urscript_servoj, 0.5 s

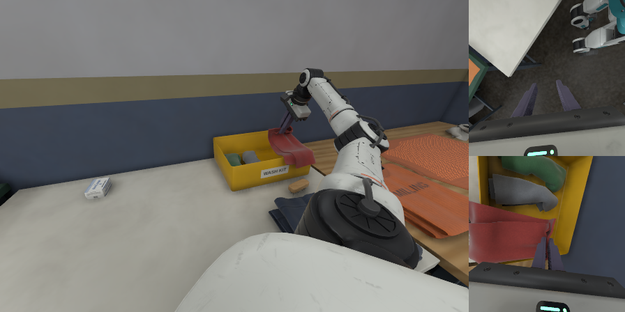R joints 97 104 -65 54 73 -86 -99, 222 -872 183, 34 -34 -87, 61 -63 48, 7. L joints 96 72 -59 118 108 -112 -39, 365 315 221, 15 -10 -98, -99 -1 -15, 51. Torso joints 286. Base. Head -66 29. Camera 107 -83 462, 36 -80 -48, -91 -41 0
servoj([1.6977, 1.8168, -1.1273, 0.9428, 1.2735, -1.5012, -1.7211]) # right
rq_move(242) # right
servoj([1.6842, 1.2597, -1.0224, 2.0641, 1.8914, -1.9461, -0.6764]) # left
rq_move(154) # left
set_torso([0.286])
set_base([0.000, 0.000, 0.0000])
set_head([-1.1504, 0.4987])

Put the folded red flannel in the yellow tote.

servoj([1.6926, 1.8079, -1.2451, 0.9047, 1.3382, -1.3998, -1.7266]) # right
set_base([0.000, 0.000, -0.0004])
